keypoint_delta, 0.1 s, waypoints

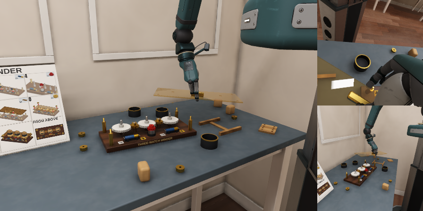R 151 233 869, 27 94 23, -12 27 -96, 21, tips 16 22 124, 16 71 125, 6 45 63. Base. Camera 385, 0 31 95, 100 -1 0

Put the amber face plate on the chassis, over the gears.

R437510464480504498493496526t502519495i502480495m500500500 B500500500
